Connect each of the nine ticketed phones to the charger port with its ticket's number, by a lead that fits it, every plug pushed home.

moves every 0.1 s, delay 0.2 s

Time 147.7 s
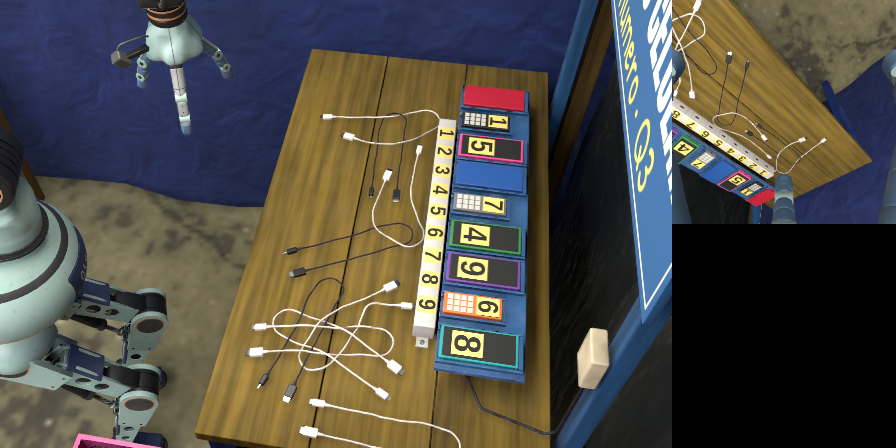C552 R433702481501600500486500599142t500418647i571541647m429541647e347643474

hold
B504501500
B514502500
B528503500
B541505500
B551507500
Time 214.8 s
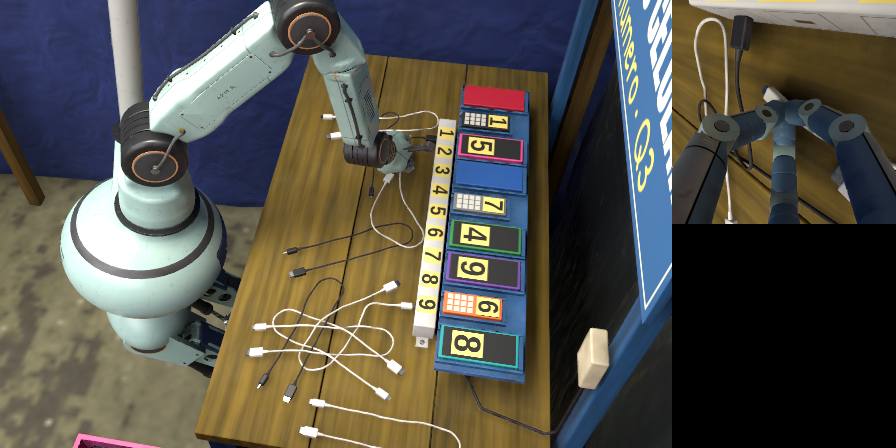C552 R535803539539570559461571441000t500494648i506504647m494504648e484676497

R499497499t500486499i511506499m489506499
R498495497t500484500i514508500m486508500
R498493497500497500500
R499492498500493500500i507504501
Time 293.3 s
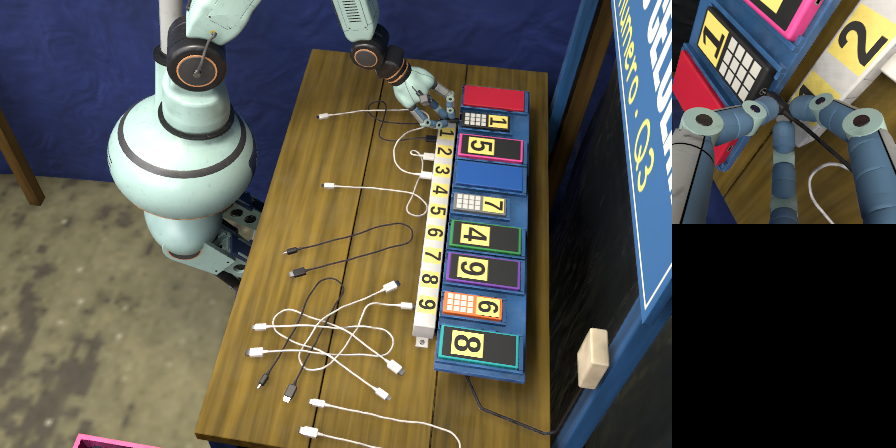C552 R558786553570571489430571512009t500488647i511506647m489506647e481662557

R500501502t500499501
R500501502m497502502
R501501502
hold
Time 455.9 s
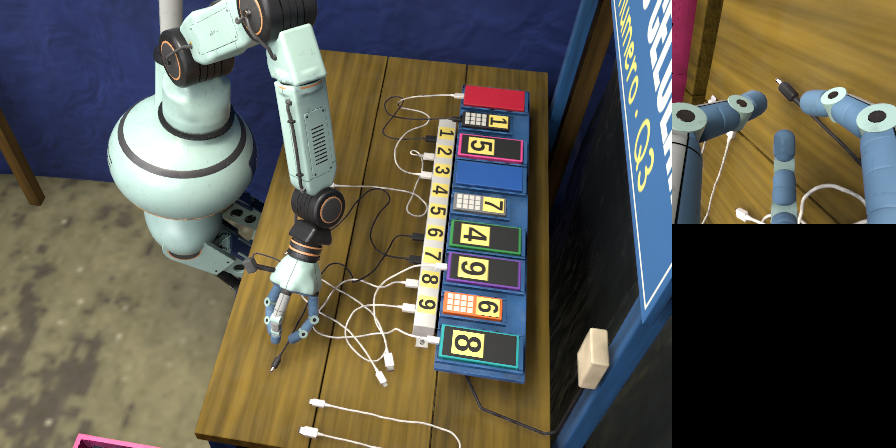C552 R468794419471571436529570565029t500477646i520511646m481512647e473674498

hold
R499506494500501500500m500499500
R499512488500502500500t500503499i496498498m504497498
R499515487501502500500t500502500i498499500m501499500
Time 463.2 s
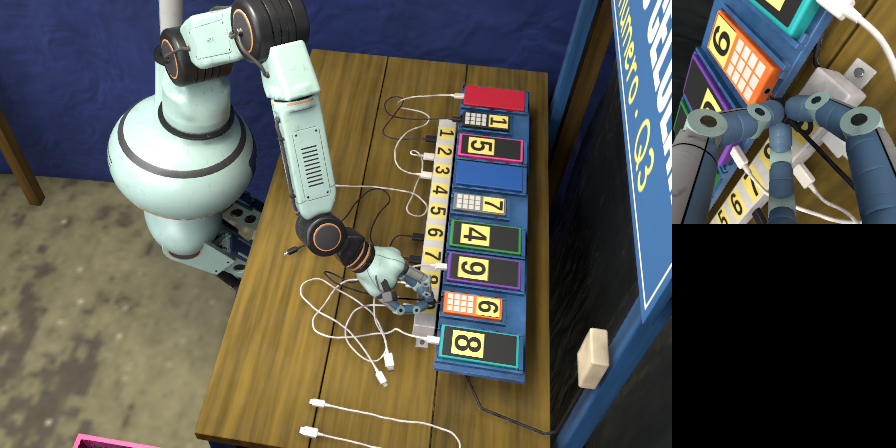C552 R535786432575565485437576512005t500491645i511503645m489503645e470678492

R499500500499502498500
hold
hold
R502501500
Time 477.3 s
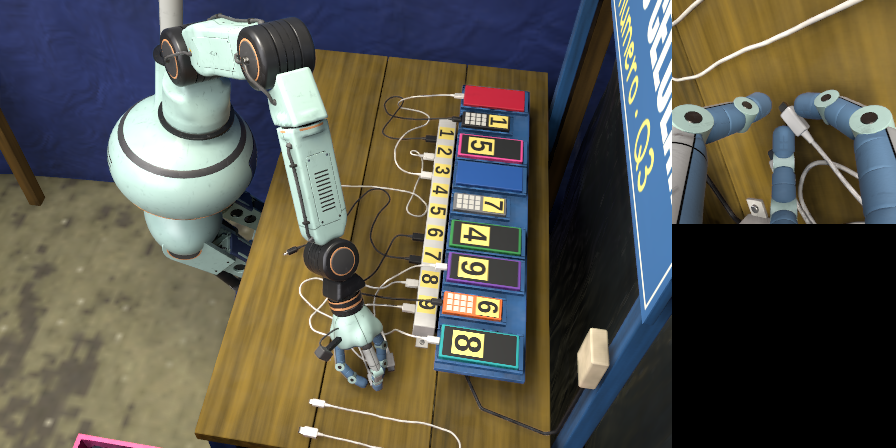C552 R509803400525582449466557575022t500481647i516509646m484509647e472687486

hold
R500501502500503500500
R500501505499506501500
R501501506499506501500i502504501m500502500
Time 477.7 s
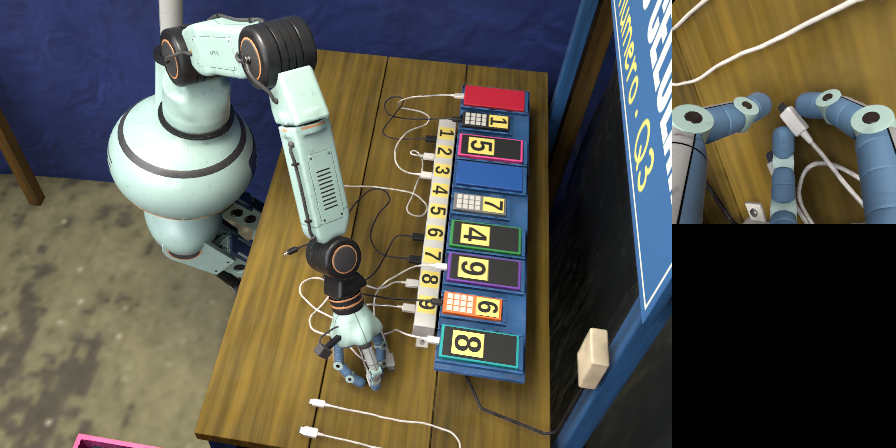C552 R509803400524582448468557575022t500481647i517509646m483509646e473687486

R500501505500505501500
R500501503
Ri501504502
R500501500500500500500m499502501
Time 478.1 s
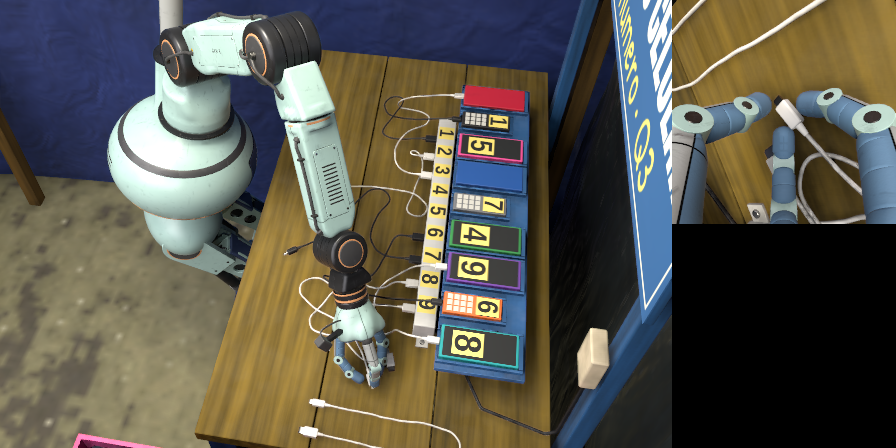C552 R509803402519582446472557577023t500481647i518509646m484509646e474686488

hold
R501501500t500505500i496500501m503499501
R501502500i495499500m504498500
Rt500506500i494498500m504498500
Rt500506500i494498500m505498500
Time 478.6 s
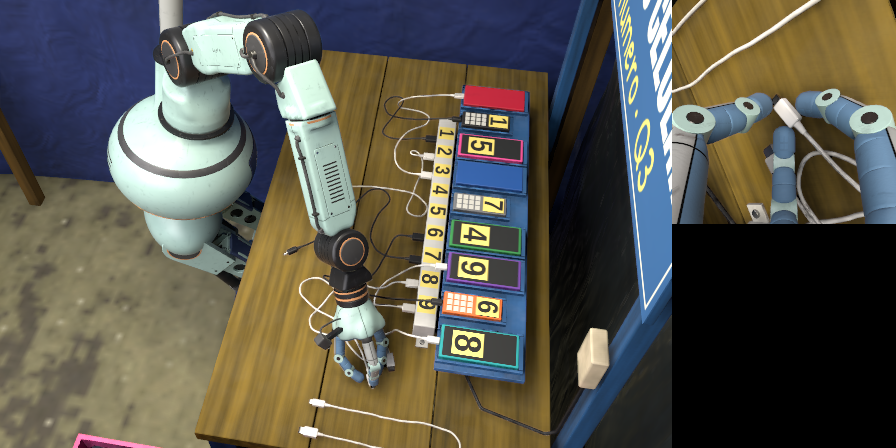C552 R509803402519582446472557577017t500484647i515508647m485508647e474686488

Rt500503500i499500500m501500500
Rt500502498i495498497m504498498
R501501499t500504497i492497495m508496496
Rt500504497m508496496
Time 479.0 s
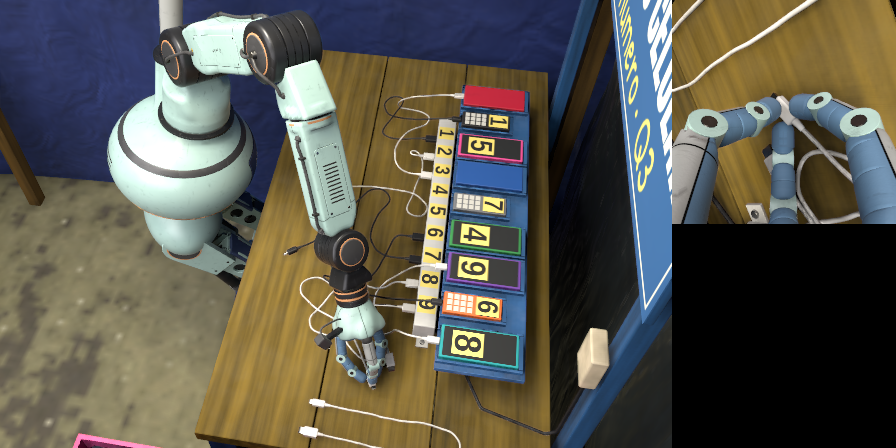C552 R509803402519582446472557577009t500489646i512505646m487506646e474686488

Ri492497496m508497496
hold
hold
hold
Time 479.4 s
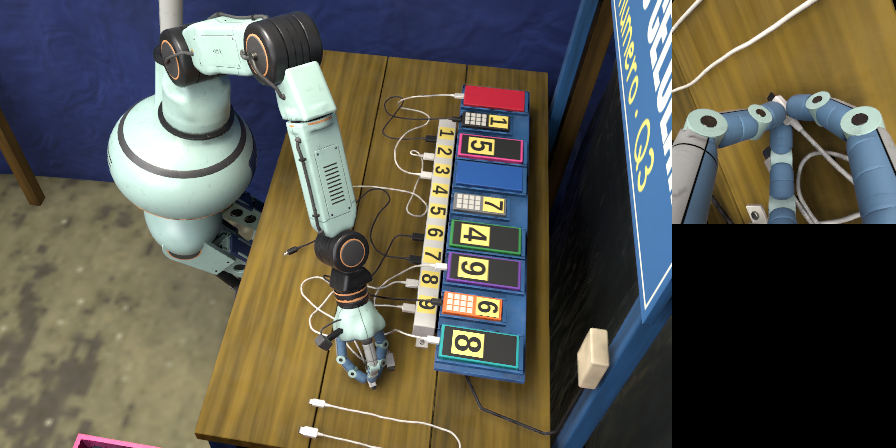C552 R509803402519582446472557577006t500493644i512503646m488504646e475686488

hold
hold
R500501500
hold
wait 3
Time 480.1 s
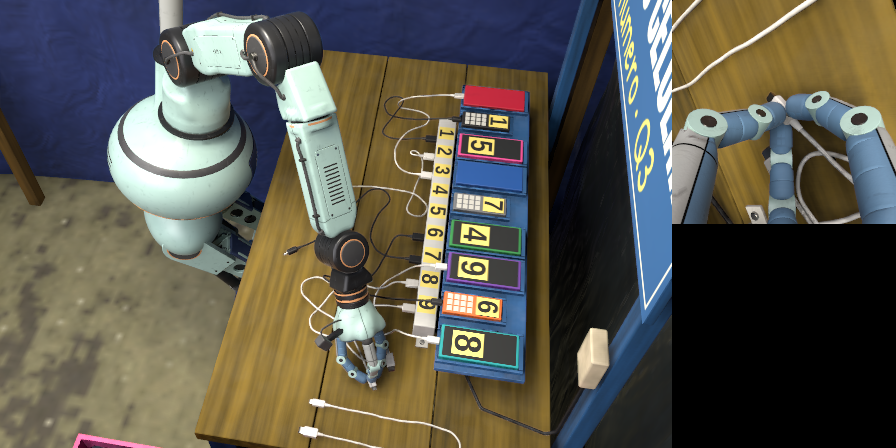C552 R509803402519582446472557577006t500493644i512503646m488504645e475686488

hold
R497494501t500501499i490498495m509498495
R494485503t500502499m510497495
R490477506499499500500
R487472509499498499500
R486466515499495499500i490498495
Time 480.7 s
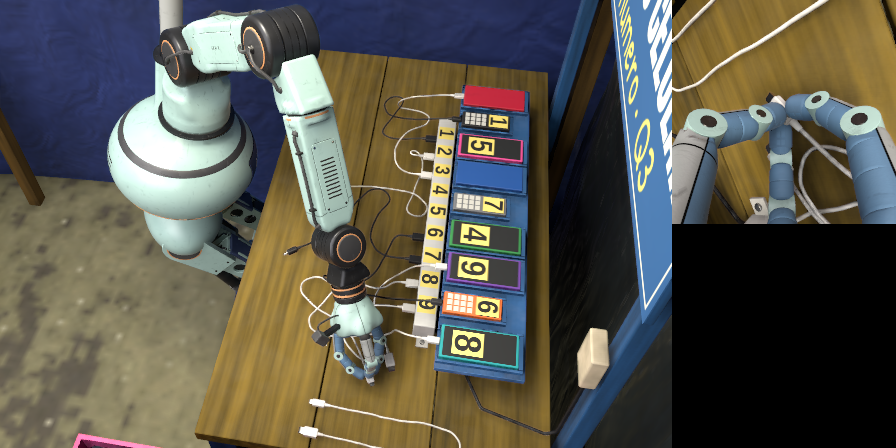C552 R506796404520581446471558576005t500494643i512503645m488504645e472682490

R486461524499493499500
R494469536500489500500
R503482546502485501500
R511494551503483501500
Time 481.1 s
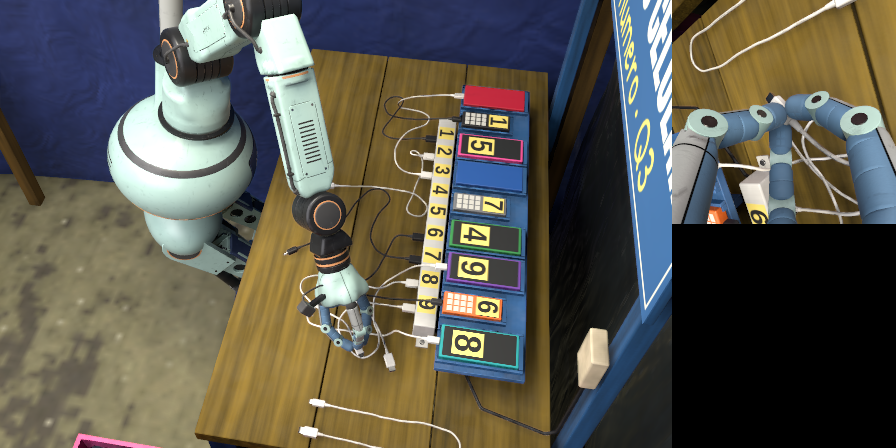C552 R502782413526581447464559573005t500494643i512503645m488504645e466667501

R515500552503481500500
R517503552503480500500
R517504553503480500500
R517505553503480499500
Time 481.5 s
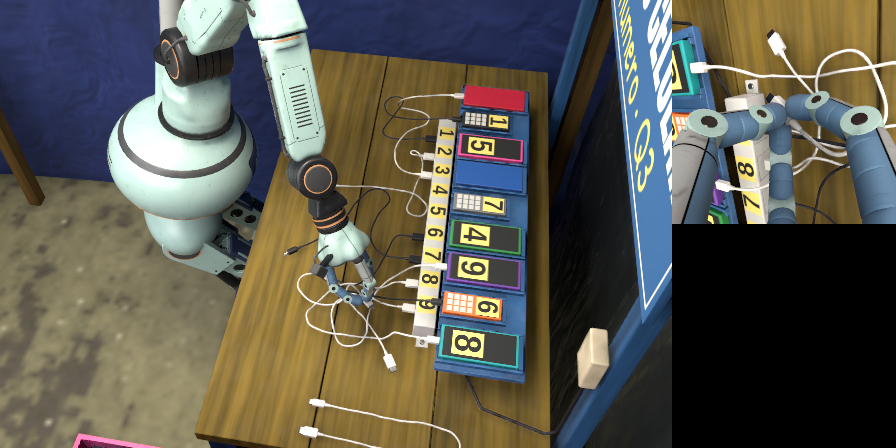C552 R509780436538583459445556562005t500494643i512503645m488504645e464661511

R518504553502479499500
R519504552501479498500
R520504552501480497500
R526506544500480497500
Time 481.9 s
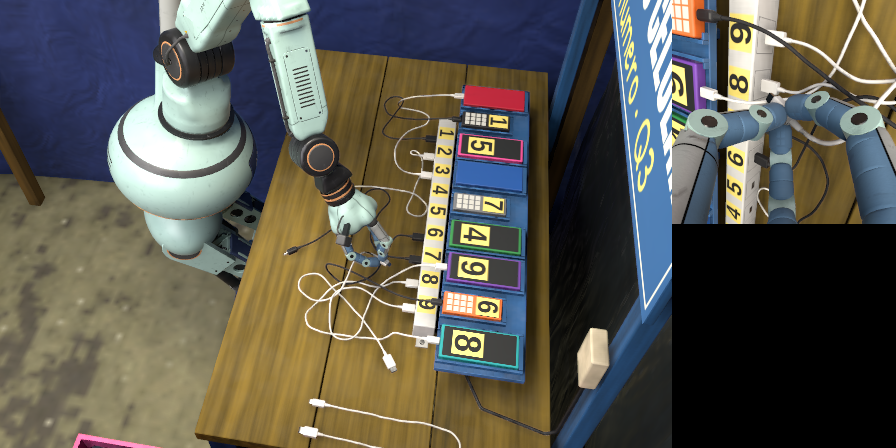C552 R518782461551582476429556541005t500494643i512503645m488504645e465658518

R534508534499481496500
R538509520499484496500
R537508508498487495500m510498496
R530507501498491496500
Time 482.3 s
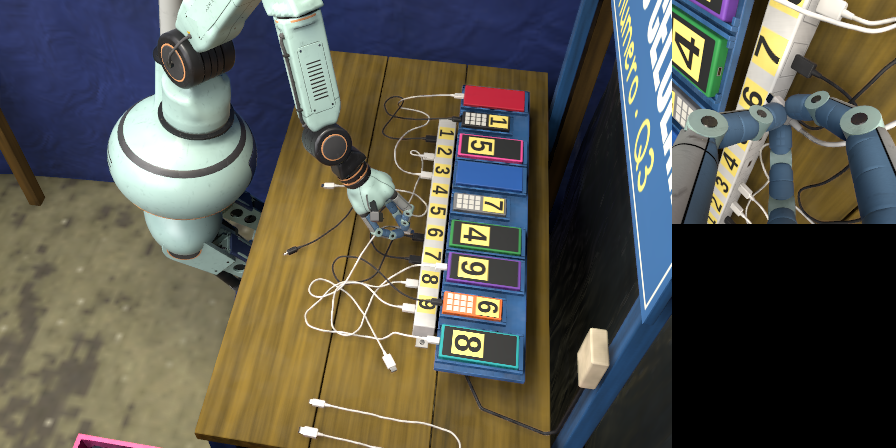C552 R534785474560579488423561521005t500494643i512503645m488504645e470660519

R523506498499495497500
R514503498499497498500m510498495
R505501499
hold
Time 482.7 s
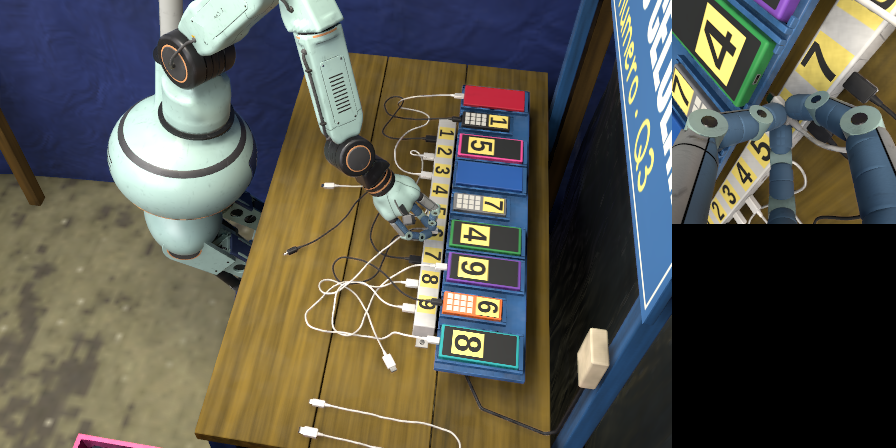C552 R542787474564577491424564513004t500494643i512503645m488504645e476665516

hold
R503500499501501499500
R505500497502501499500i489499496
R506501497502501499500
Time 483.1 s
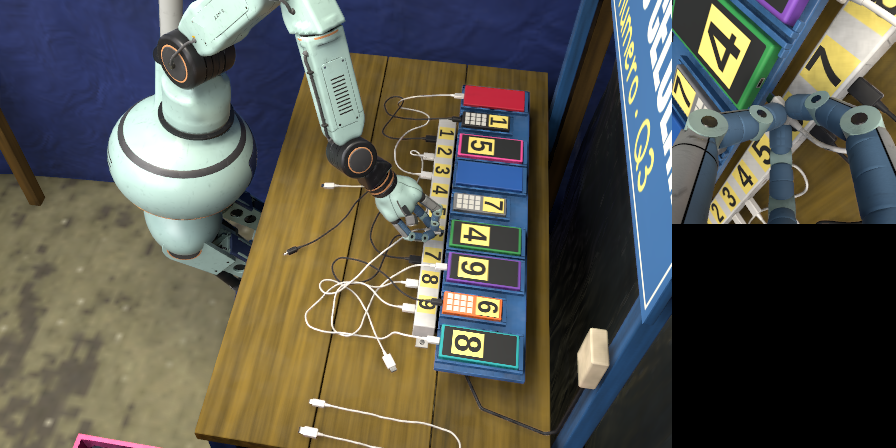C552 R543787473564576492425565515004t500494643i512503645m488504645e476665516

R505501498
R504500499i489499495
R504500499
R504500499
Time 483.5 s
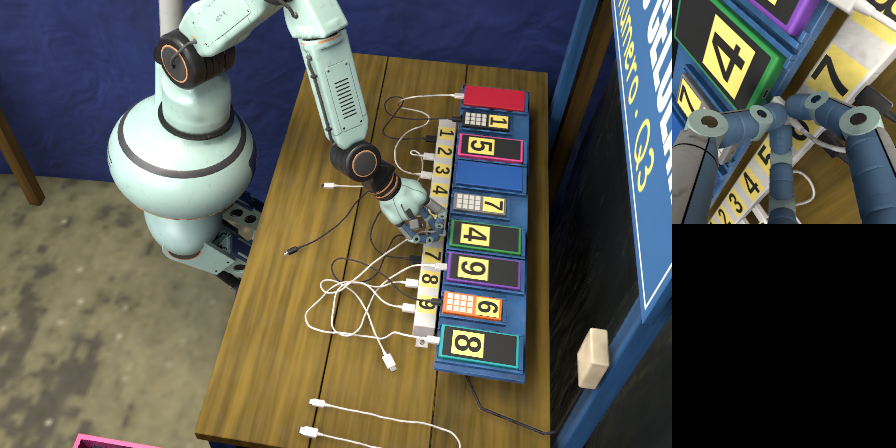C552 R545787472565576492426565516004t500494643i512503646m488504645e477667515

R504500499
hold
hold
hold
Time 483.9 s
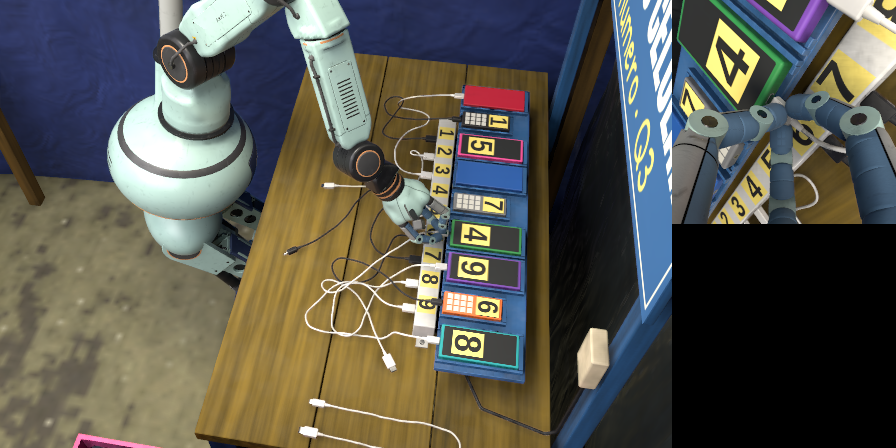C552 R546787472565576492426565516004t500494643i512503646m488504645e477667515

R502500500t500502499i487497493m512496494
R503500500t500507497i481494489m518493490
R504500500t500507496i480493488m518492489
R505501499
R505501499m518492489
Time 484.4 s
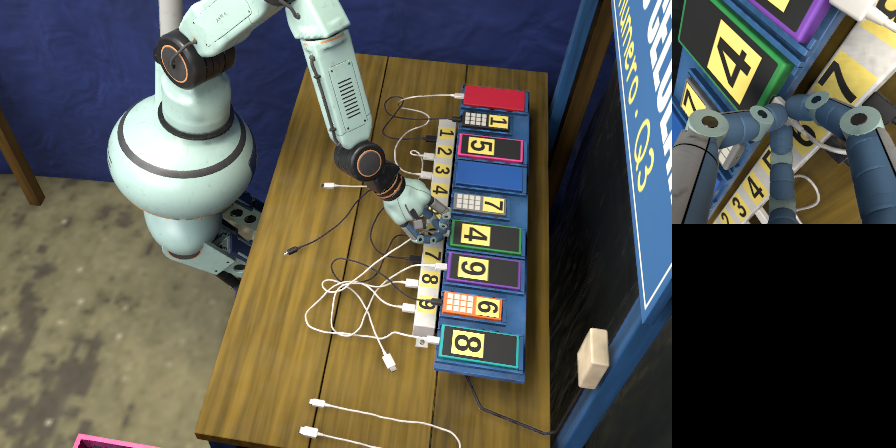C552 R547787472565576492426565516003t500495643i511503645m488504645e477667515

R506501499
Rt500505497
Rt500504498m519492489
hold
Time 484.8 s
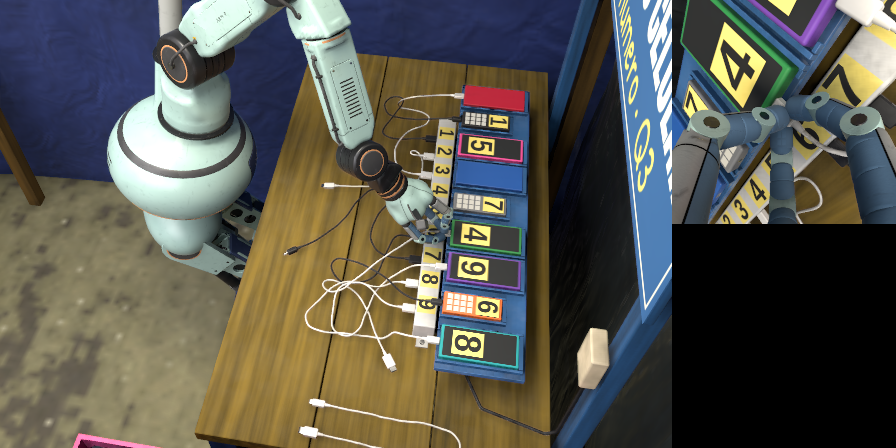C552 R547787472565576492426565516002t500496642i511504645m489505645e478667515

hold
R502501500t500502499i490496495m510495495
R500500501t500500499i499500500m500499500
Rt500498500i502501500m498501500
Rt500499500i499500500m500501500
R500499500t500497501i501501500m499501500
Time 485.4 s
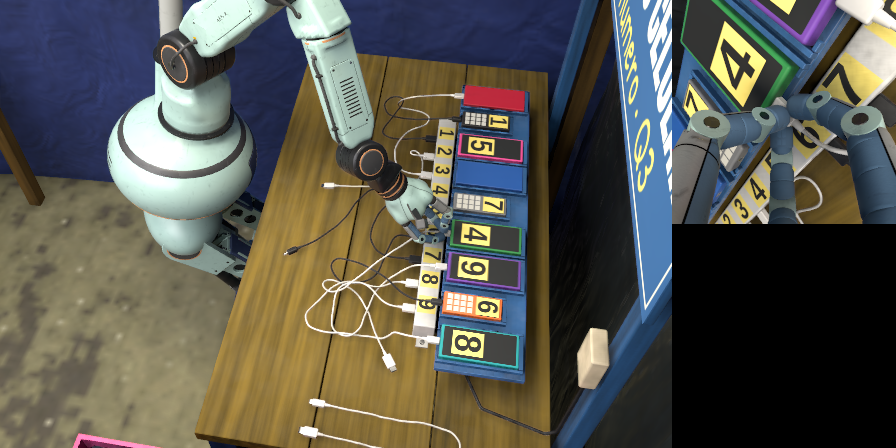C552 R547787472565576492426565516005t500496641i513504646m487505645e478667515

R499498500t500499500i499500500
R498496500t500496500i503502499m496502499
R497493501t500493501i504503499m495503500
R494490504500502500500t500485503i509507500m492506501
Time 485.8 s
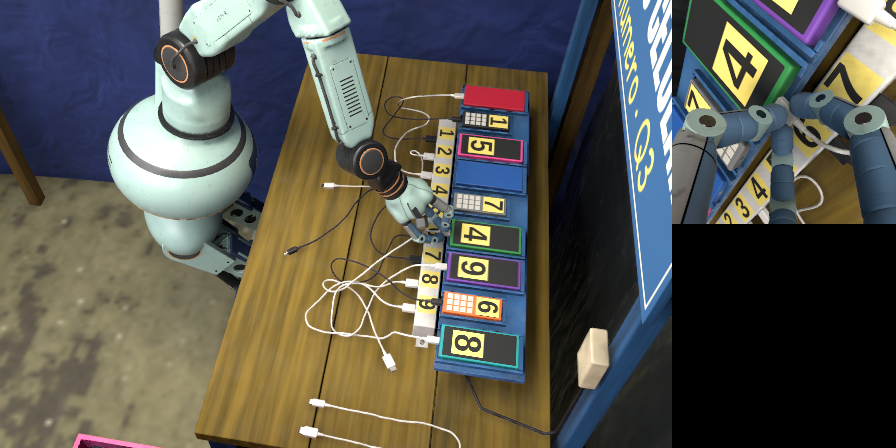C552 R547786472565576492426565516008t500493642i514505646m486506645e477666516

R493488507500504501500t500485504
R494490512502508503500t500488503i505505501m495504501
R496492514503512505500
R498494517503516506500t500497501
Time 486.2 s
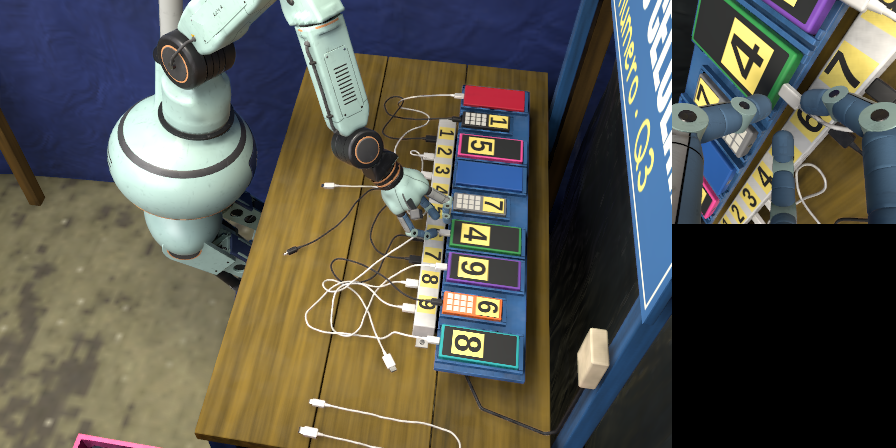C552 R544781475563577489426563522032t500477646i522512646m479512646e474662521

R499495518503518506500t500498501
R499497517502518506500
R499498515501518505500t500499500m500501500
R500498513501517504500
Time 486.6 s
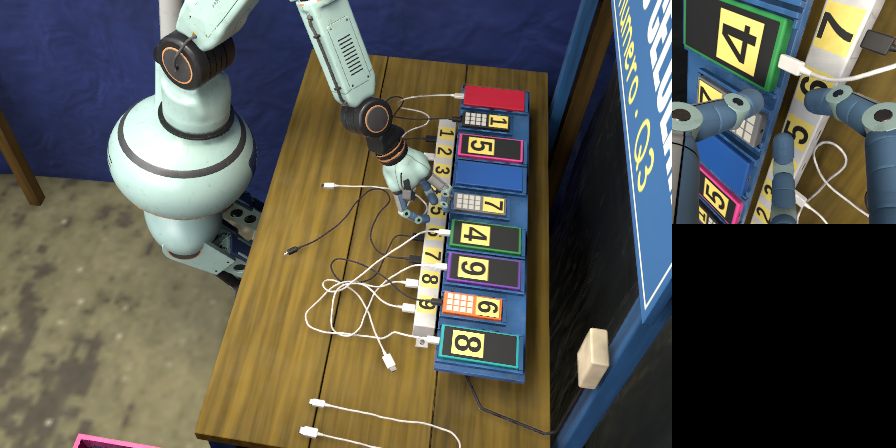C552 R543779482551583477429556543036t500474647i522513646m477512646e472658530

R500499514501516504500
R500500514501516503500
R501500514500517502500
R501501515498518501500
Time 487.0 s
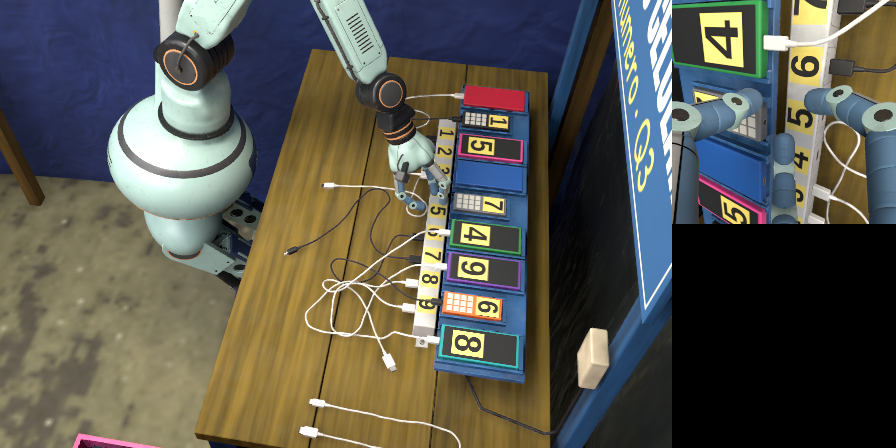C552 R543778488539586466442551563036t500473646i522513646m477513646e472657536

R501501517498519501500
R501502519498519501500
R501503519497517501500
R501504517498511501500
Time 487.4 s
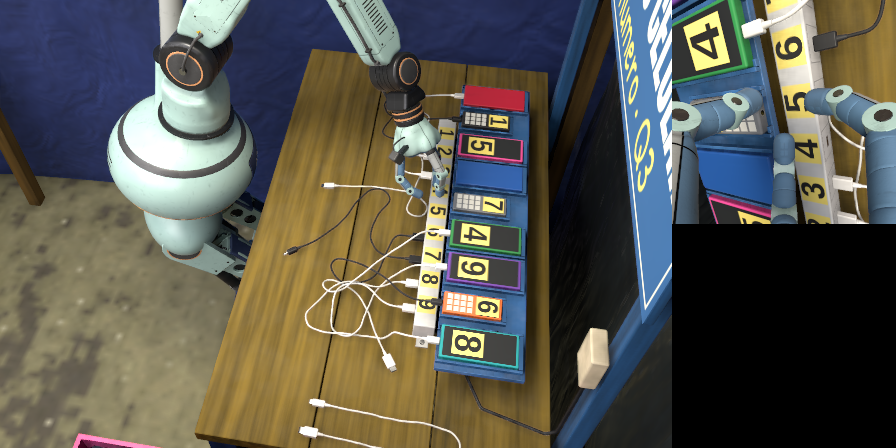C552 R543779495528585456458552574036t500473646i522513646m477513646e475658541

R501505514499505501500
R500503507
R500501502
hold
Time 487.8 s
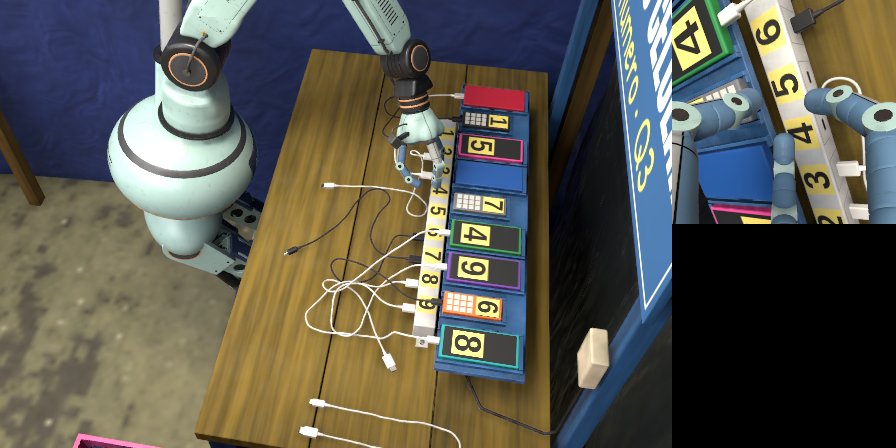C552 R544780500522584451466554577036t500473646i522513646m477513646e478659544

hold
B500499500
B498496500
B497493500
B495489500
B494486500
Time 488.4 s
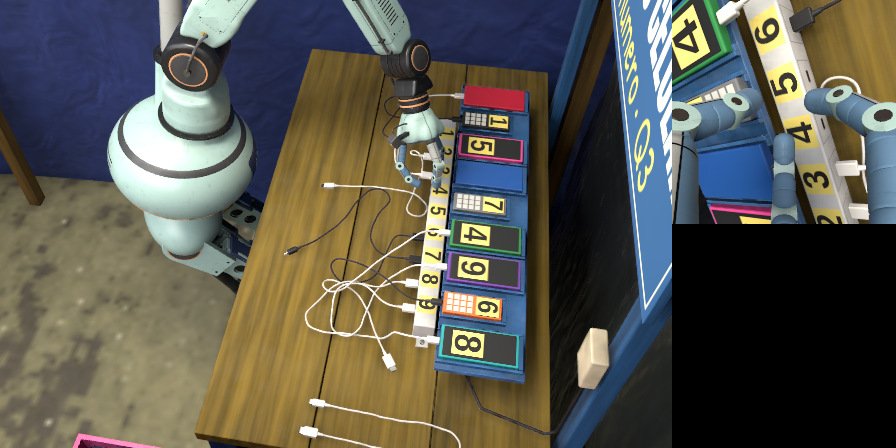C552 R543780500522584451465554577036t500473646i522513646m477513646e478659543

B492482500
B491479500
B489476500
B488473500
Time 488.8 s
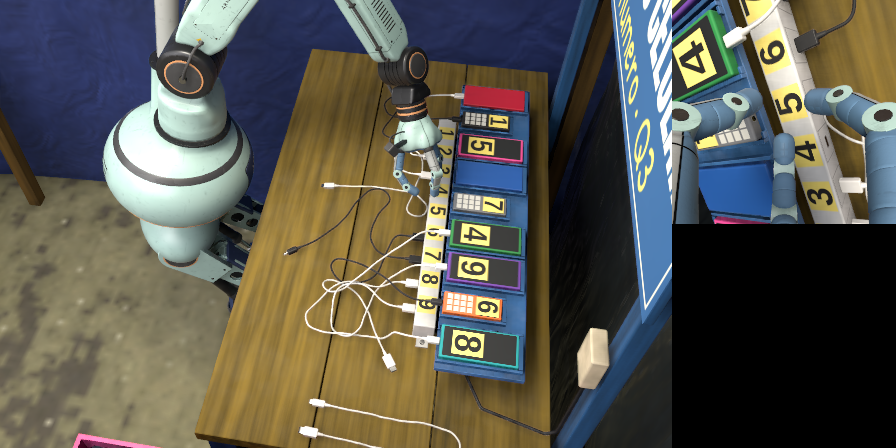C552 R541780491522584451465554577036t500473646i522513646m477513646e475659535

B487471500
B486469500
B485467500
B485465500
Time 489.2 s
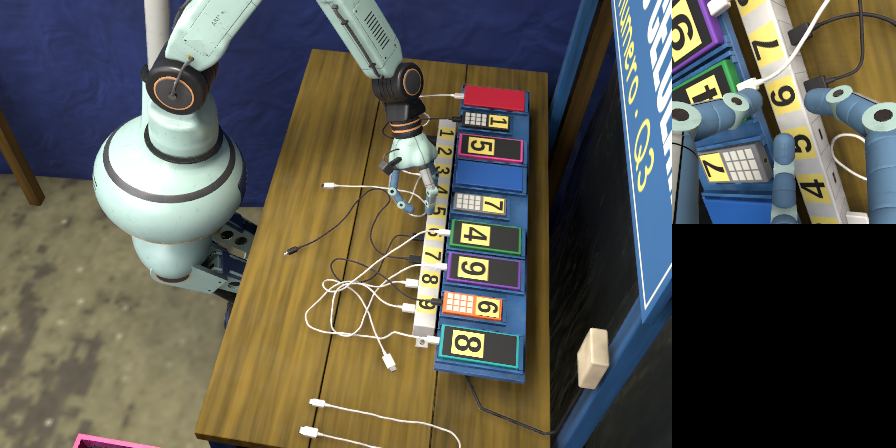C552 R537780478522584451465554577036t500473646i522513646m477513646e471659522

B484463500
B484463499
B484463499
B483462500
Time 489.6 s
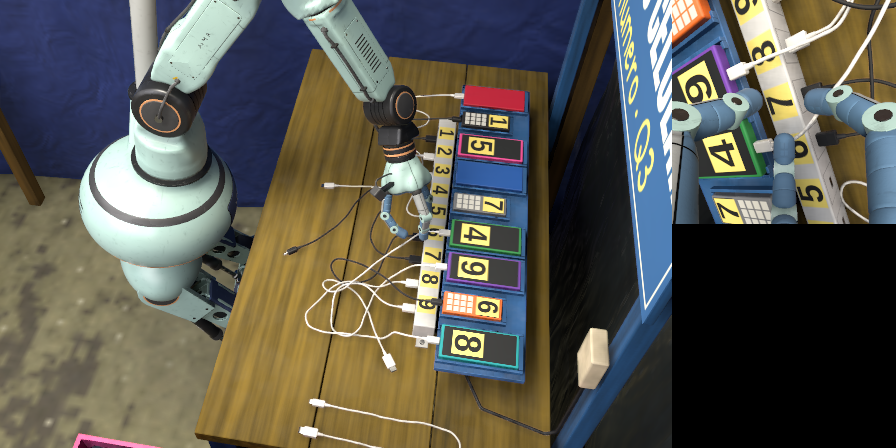C552 R533780463522584451465554577036t500473646i522513646m477513646e467659505

B483461500
B483462500
B483463500
B484464500
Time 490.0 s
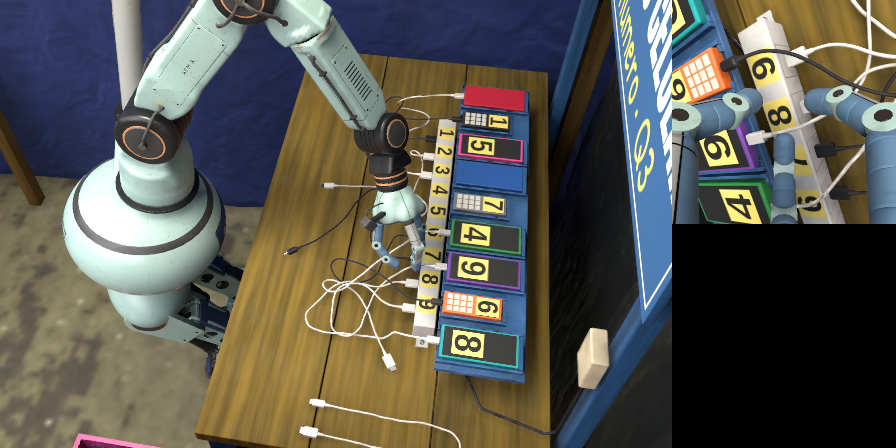C552 R528780445522584451466554577036t500473646i522513646m477513646e462659487

B485465500
B486467500
B486469500
B487471500
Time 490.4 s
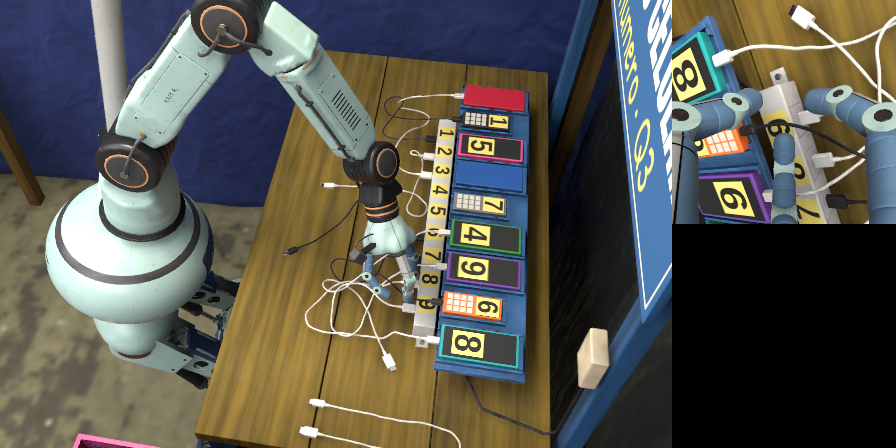C552 R523780429522584451466554577036t500473646i522513646m477513646e457659471

B488473500
B490477500
B491480500
B493483500
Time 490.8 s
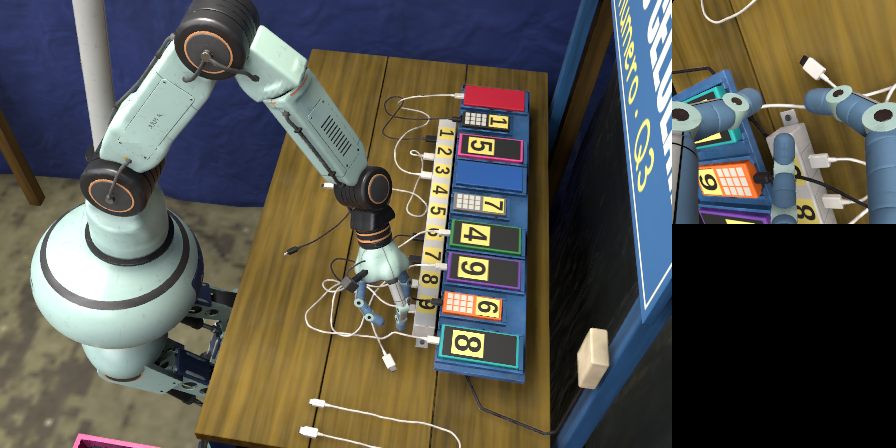C552 R519780416522584451466554577036t500473646i522513646m477513646e453659459

B494486500
B495490500
B497493500
hold
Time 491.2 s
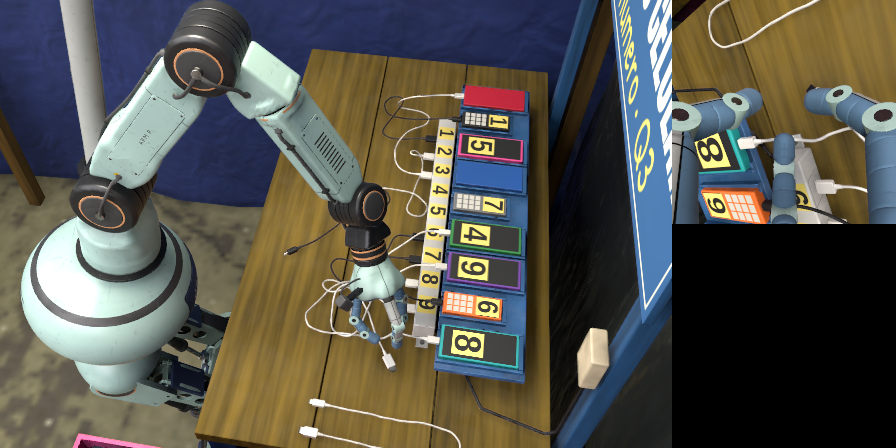C552 R517780408522584451466554577036t500473646i522513646m477513646e451659452

hold
hold
hold
hold
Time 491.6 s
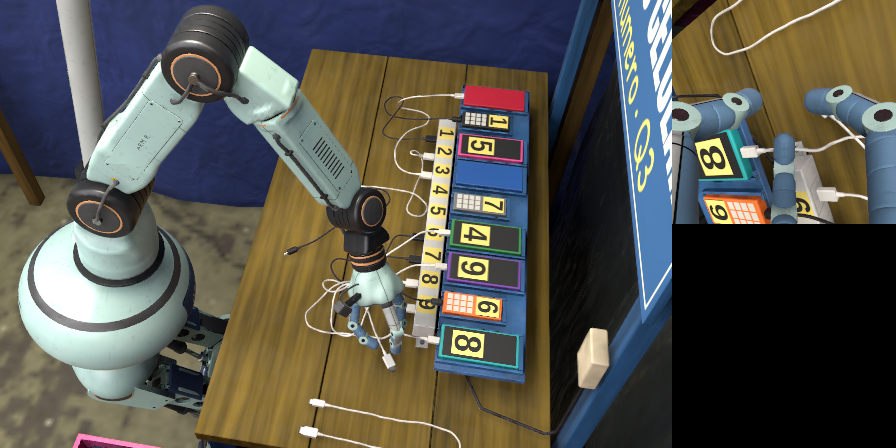C552 R517780407522584451466554577036t500473646i522513646m477513646e451659451

hold
hold
R498506500t500502500i499500500m501499500
R496512500t500504499i495498499m505497499
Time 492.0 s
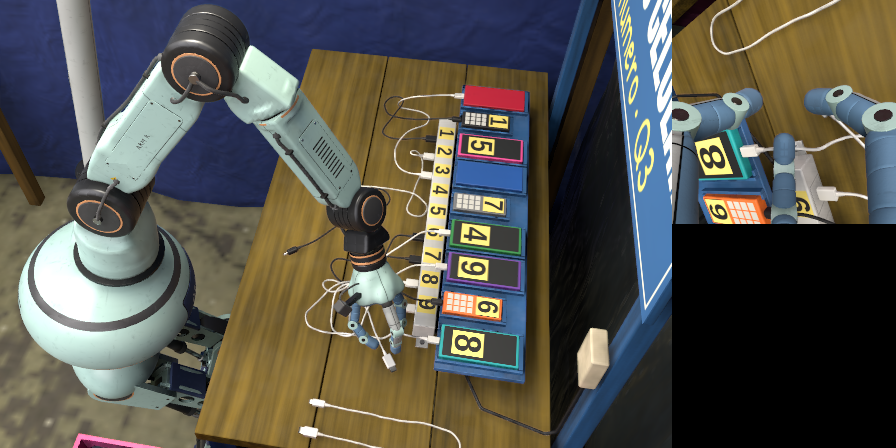C552 R517780407522584451466554577036t500473646i522513646m477513646e451659451

R496516501t500501500i500500501m500499500
R495518501t500506498i493496497m507496497
R495517501t500499501i501500501m499501501
R496513500
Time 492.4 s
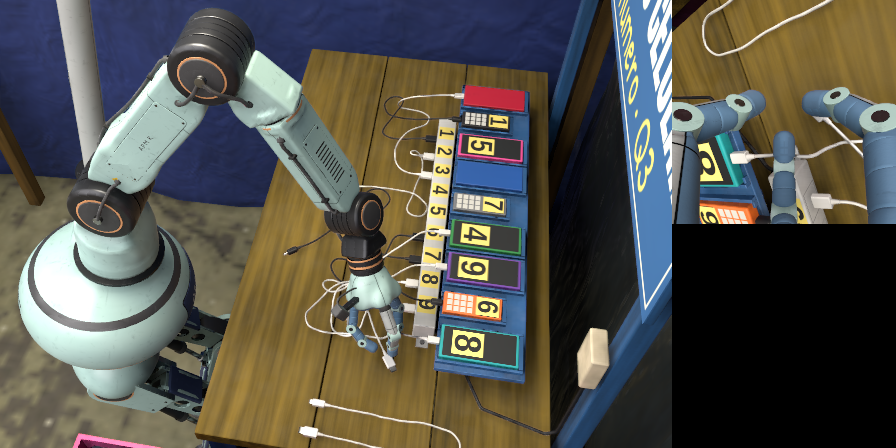C552 R515787407522584451465554577030t500477646i520512646m480511646e455662451

R498507500t500497501
R499502500
Ri501501500
hold
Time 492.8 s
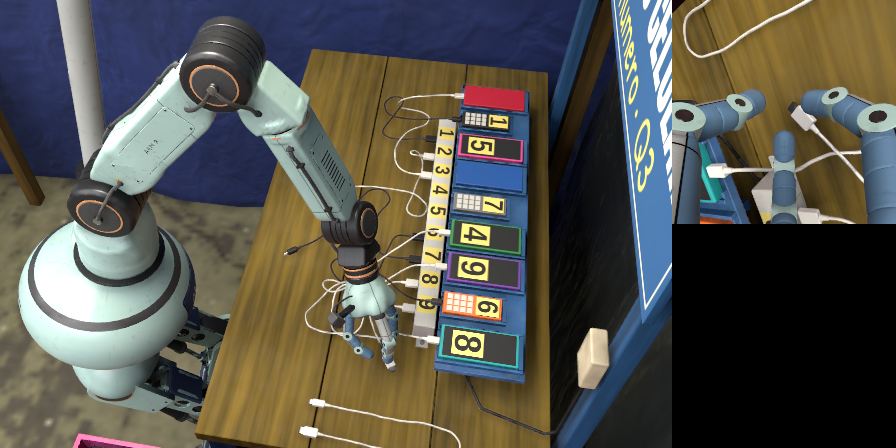C552 R514790407522584451466554577032t500475647i521512647m479512647e457663450

R500501500t500501500i499499500m501499500
R502505501t500504499i494497498m505497498
R504510503t500501500i499500500m501499500
R505512504t500503499i496498498m505497498
R505512504t500500501i502501501m499501501
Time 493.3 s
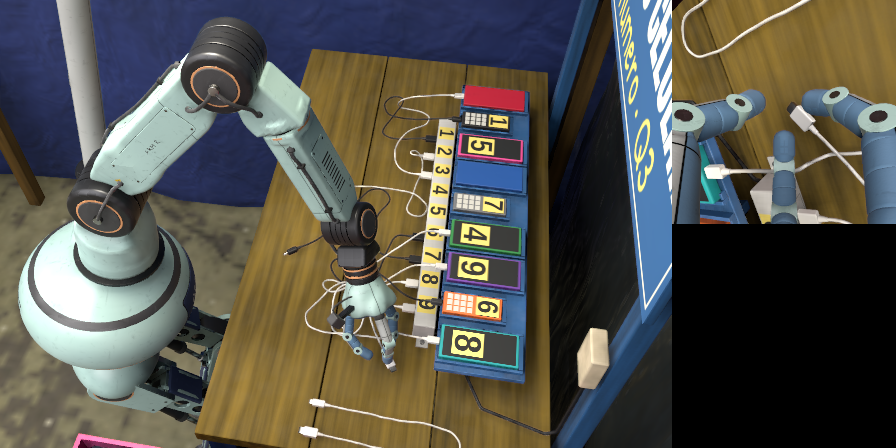C552 R515793408522584451465554577027t500478646i518511646m482511646e459665450

R505513504
R504512504
R503512505
R504511505500499500500m499501500
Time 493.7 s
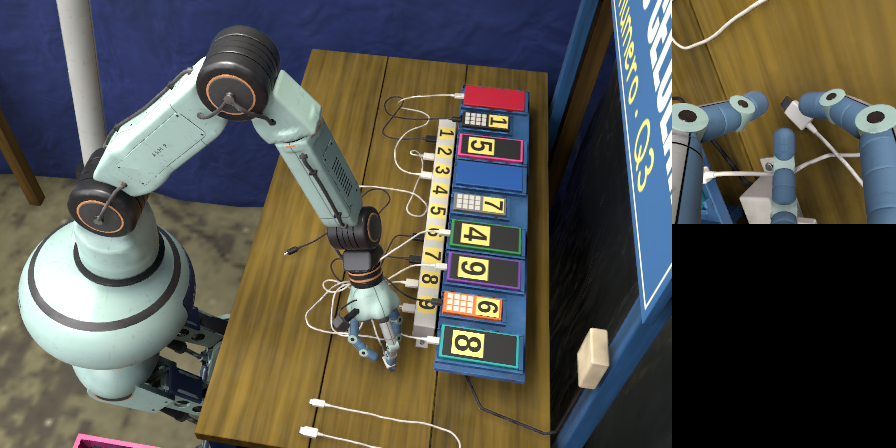C552 R517798410522584451466554577028t500478647i519511647m482511647e463669450

R503509502
R502506499m498501500
R501504498
R500503499
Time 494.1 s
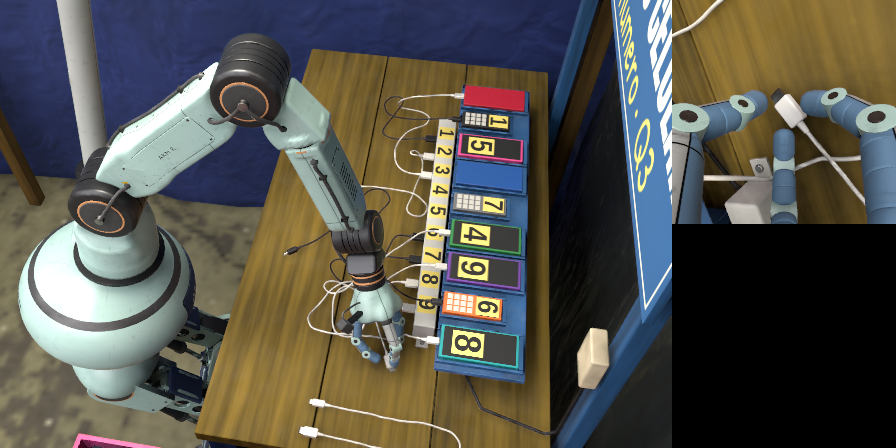C552 R518802411522584451465554577029t500478647i520511647m481511647e466672450

hold
hold
hold
Rt500511499i490495500m510495500
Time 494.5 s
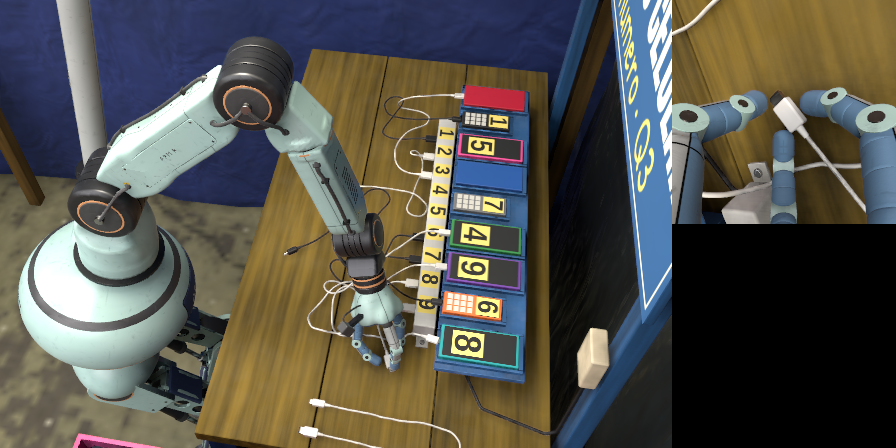C552 R518803411522584451465554577029t500478647i519511647m480511646e467672450

hold
Rt500506500i495497500m510495500
Ri497499499m502499499
Rt500504498i491496496m508497496
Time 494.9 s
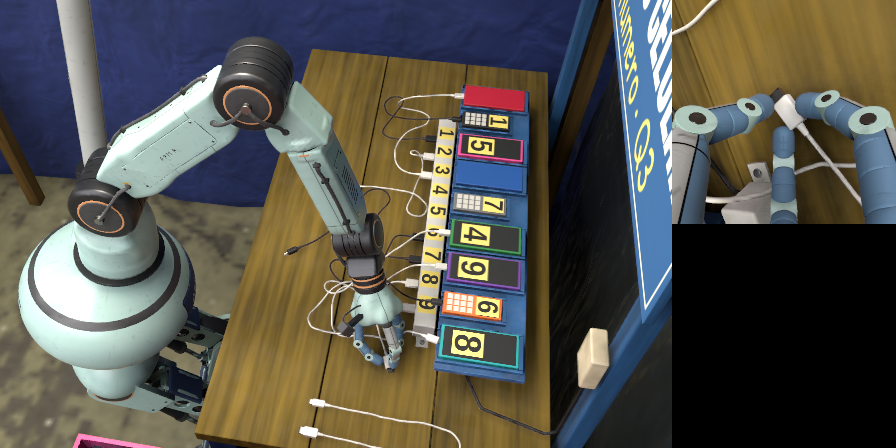C552 R518803411522584451465554577014t500487646i515507648m485507648e467672450

Rt500507497i487494494m511495494
Rt500507497
hold
hold
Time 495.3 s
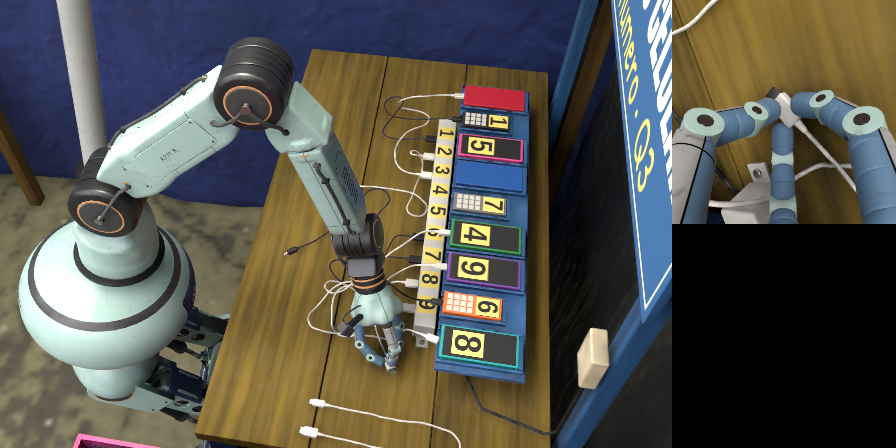C552 R518803411522584451465554577009t500491644i514504647m486506647e467672450

hold
hold
hold
hold
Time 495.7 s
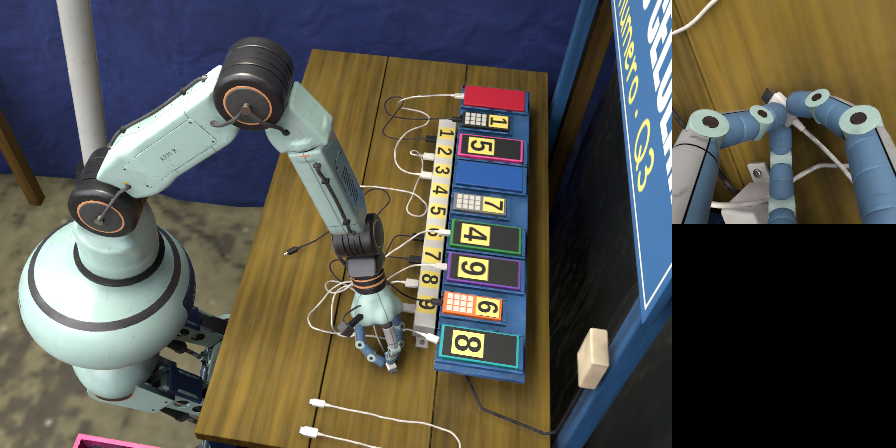C552 R518803411522584451465554577007t500494643i514503647m486505647e467672450

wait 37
R500501500
hold
hold
hold
R500501500
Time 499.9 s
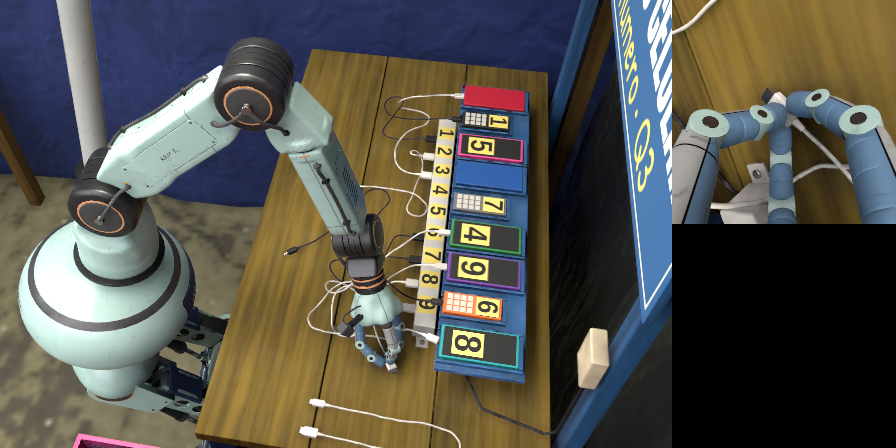C552 R518803411522584451465554577007t500494643i514503647m486505647e467672450

hold
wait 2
R500498499t500504498i484496492m516494492
R499496498t500508496i479493488m521491488
R497494497t500508496i478493488
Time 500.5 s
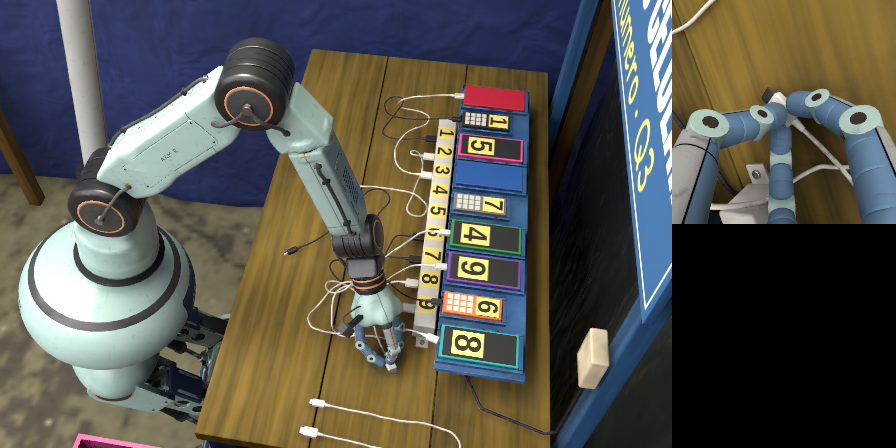C552 R518803410522584451465554577007t500494643i514502647m486505647e467672450

R496492496t500506497
R495489496t500504498i479495489m520494489
R494487496t500502499i481495490m518494491
R493486496i482496491m517495491
